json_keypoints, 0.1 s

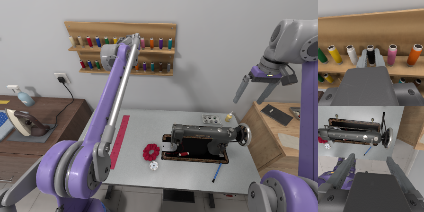R 443 -317 433, 0 0 -100, 0 -100 0, 80. L 762 189 522, 96 13 -24, 14 -99 0, 17. Camera 39 5 795, 69 5 -72, 7 -100 0
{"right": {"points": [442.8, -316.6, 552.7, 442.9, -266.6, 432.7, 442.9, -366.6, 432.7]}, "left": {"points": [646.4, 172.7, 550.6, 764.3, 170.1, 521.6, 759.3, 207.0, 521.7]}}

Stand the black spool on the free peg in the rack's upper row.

{"left": {"points": [646.5, 172.7, 550.6, 763.2, 178.5, 521.7, 760.5, 198.3, 521.6]}}
